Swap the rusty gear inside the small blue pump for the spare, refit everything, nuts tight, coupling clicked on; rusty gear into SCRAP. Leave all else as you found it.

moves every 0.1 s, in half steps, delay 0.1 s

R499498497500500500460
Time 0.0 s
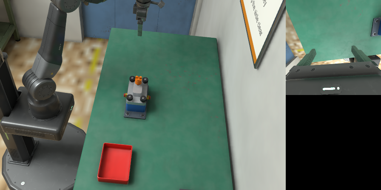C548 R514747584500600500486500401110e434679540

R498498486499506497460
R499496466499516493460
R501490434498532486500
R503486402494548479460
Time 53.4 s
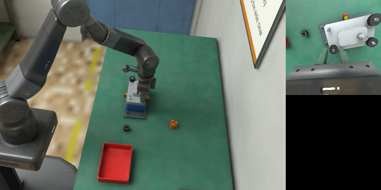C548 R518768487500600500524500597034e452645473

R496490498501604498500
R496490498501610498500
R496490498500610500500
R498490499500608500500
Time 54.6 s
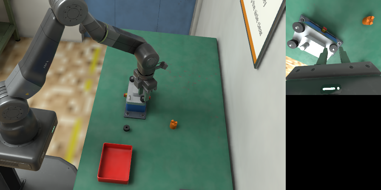C548 R518766487500600500547500412034e451644473

R497498496502608501500
R496498498502610501500
R498498499500610500500
R498498499500610500500
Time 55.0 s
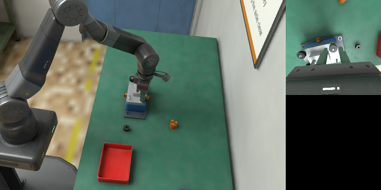C548 R518766487500600500467500406034e451644472

R498502499500610500500
R498504499500608500500
R498506499501608498500
R496506498501610498500
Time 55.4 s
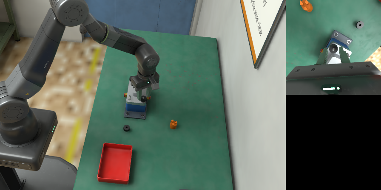C548 R518767487500600500408500460034e451644473

R496506498500610500500
R496506498500606500500
R498504499500572500500
R498500499500528500500
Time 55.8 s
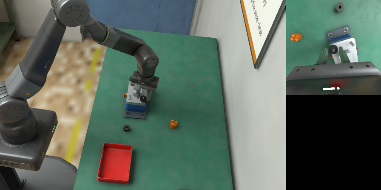C548 R518768487500600500407500537034e452645473

hold
hold
R497498496500500500466
hold
hold
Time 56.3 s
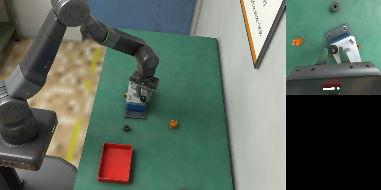C548 R518768487500600500409500542034e452645473

hold
hold
R498498499
R498498499501482498500
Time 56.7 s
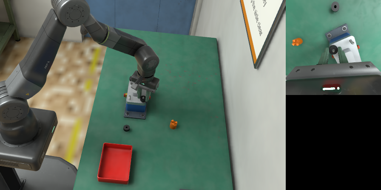C548 R518768487499600500409500542027e452645473

R498498499501440498500
R498498499500406500500
R496498498500394500500
R496498498500392500500
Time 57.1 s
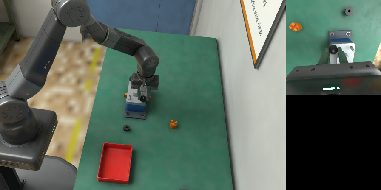C548 R518768487500600500400500493027e452645473

R496498498500390500500
R496498498500390500500
R496498498500390500500
R496498498500390500500
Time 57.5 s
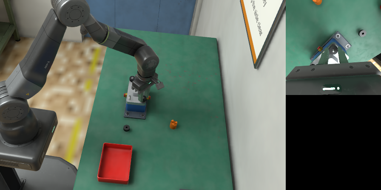C548 R518768487500600500437500422027e452645473

R496498498500390500500
R496498498500392500500
R496498498500392500500
R496498498500390500500
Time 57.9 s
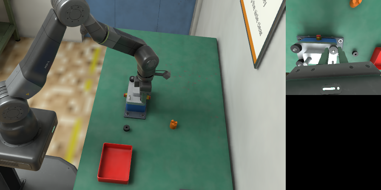C548 R518768487500600500514500401027e452645473

R496498498500388500500
R496498498500390500500
R496498498500390500500
R497498496500390500500
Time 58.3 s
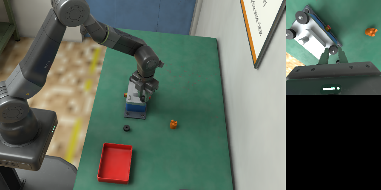C548 R518768487500600500582500443027e452645473

R497498496500390500500
R497498496500390500500
R497498496500392500500
R497498496500392500500
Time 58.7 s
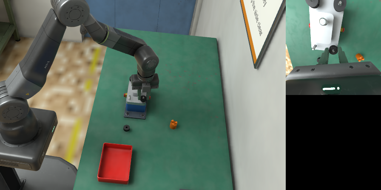C548 R518768487500600501597500523027e452645473

R497498496498390499500
R497498496498390499500
R497498496500390500500
R499498497500408500500
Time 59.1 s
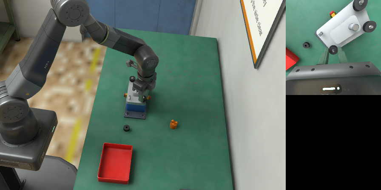C548 R518768487500600500550500587027e452645473

R499498497500450500500
hold
hold
R499498497500500500510
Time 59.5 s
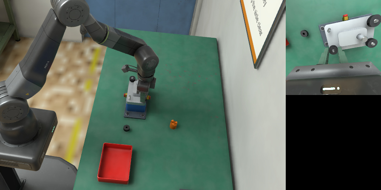C548 R518768487500600500519500598027e452645473

R499498497500500500508
hold
hold
R496498498500504500500
R496496498500538500500
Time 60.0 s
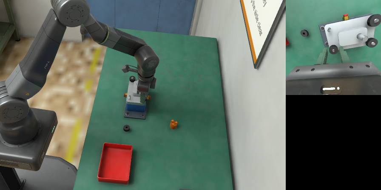C548 R518768486500600500519500598035e452645473

R498492499500580500500
R498490499500604500500
R496490498500608500500
R496492498500608500500
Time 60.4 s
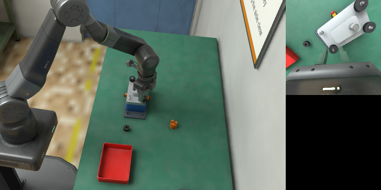C548 R518767487500600500564500577035e452645473

R498492499500610500500
R498492499500610500500
R498496499500608500500
R498498499500608500500
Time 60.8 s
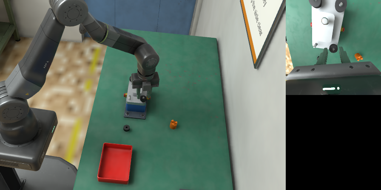C548 R518766487500600500600500505035e451644472

R498498499500610500500
R496498498500610500500
R497498496500610500500
R499498497500608500500
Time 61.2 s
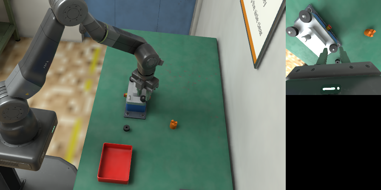C548 R518766487500600500572500430035e451644472

R498498499500608500500
R496498498500610500500
R496498498500610500500
R498498499500610500500
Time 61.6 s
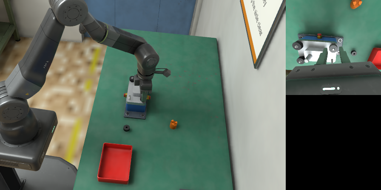C548 R518766487500600500497500400035e451644472

R498498499500608500500
R498500499501608498500
R498504499501610498500
R496506498500610500500
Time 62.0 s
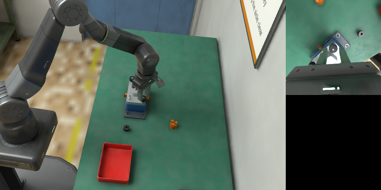C548 R518766487500600500425500434035e451644472

R496506498500608500500
R496506498500608500500
R496506498500606500500
R499504497500572500500
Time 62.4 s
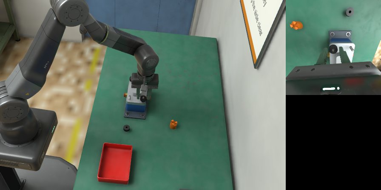C548 R518768487500600500401500510035e452645473

R499500497501530498500
hold
hold
R498498499500498500465
